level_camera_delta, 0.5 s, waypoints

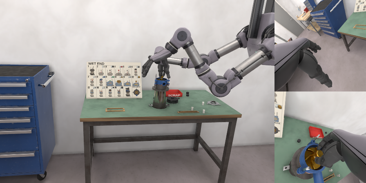R 208 391 1682, 0 100 0, 48 0 88, 23, tips 14 27 124, 22 65 125, 5 65 124, -12 42 56, -28 40 51. L 106 240 1040, 0 100 0, 98 0 -19, 96, tips 15 12 123, 26 -105 124, 5 -106 125, -16 -106 122, -40 -102 103. Base. Camera 653, 1 30 95, 100 -4 0

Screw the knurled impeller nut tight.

R502501498499385500503t500499500i500503500m500501500r500500501l500500500 L500500500t500500500i500500500m500500500 B500500500
